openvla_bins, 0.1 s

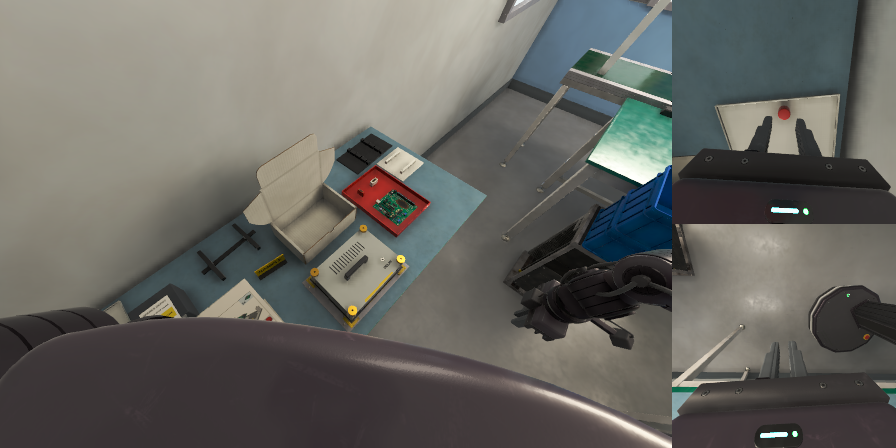R 439 226 578, -1 53 85, -63 65 -41, 12. L -718 375 566, 0 53 85, -56 -70 44, 34. Base. Head 10 58. Camera 742, 0 -53 -85

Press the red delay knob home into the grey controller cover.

128 128 128 128 128 128 29 128 128 128 128 128 128 78 128 128 128 128 128
